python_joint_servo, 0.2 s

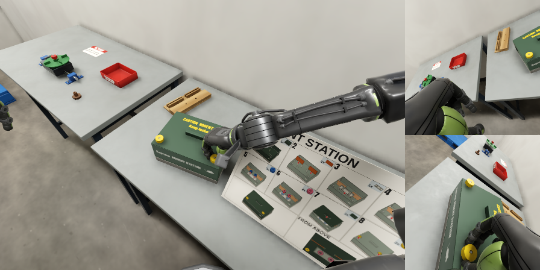R joints 100 47 -125 124 41 -41 68, 429 -120 118, 1 1 -100, 83 55 1, 23, tips 14 26 124, 24 65 126, 6 64 126, -10 40 66, -22 39 60. L joints 110 82 -89 116 91 -72 17, 433 331 333, 0 1 -100, -94 34 0, 11, tips 15 -29 124, 15 -65 126, 6 -44 74, -10 -40 66, -21 -39 59. Torso joints 458. Base. Camera 99 -15 624, 64 -13 -76, -20 -98 0
right.servo_j([1.754, 0.823, -2.183, 2.156, 0.718, -0.716, 1.189])
right.gripper.move(0.023)
right.move_thumb(0.014, 0.026, 0.124)
right.move_index(0.024, 0.065, 0.126)
right.move_middle(0.006, 0.064, 0.126)
right.move_ring(-0.010, 0.040, 0.066)
right.move_little(-0.022, 0.039, 0.060)
left.servo_j([1.923, 1.423, -1.558, 2.033, 1.592, -1.249, 0.296])
left.gripper.move(0.011)
left.move_thumb(0.015, -0.029, 0.124)
left.move_index(0.015, -0.065, 0.126)
left.move_middle(0.006, -0.044, 0.074)
left.move_ring(-0.010, -0.040, 0.066)
left.move_little(-0.021, -0.039, 0.059)
torso.move(0.458)
base.move(0.000, 0.000, 0.000)

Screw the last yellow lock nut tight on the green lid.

right.servo_j([1.631, 0.763, -2.045, 2.211, 0.624, -1.110, 1.589])
right.gripper.move(0.002)
right.move_thumb(0.019, 0.065, 0.106)
right.move_index(0.021, 0.046, 0.118)
right.move_middle(0.005, 0.045, 0.116)
right.move_ring(-0.010, 0.040, 0.063)
right.move_little(-0.021, 0.039, 0.057)
left.servo_j([1.923, 1.423, -1.558, 2.032, 1.592, -1.249, 0.296])
left.gripper.move(0.010)
left.move_thumb(0.015, -0.028, 0.124)
left.move_middle(0.006, -0.043, 0.074)
left.move_little(-0.021, -0.039, 0.058)
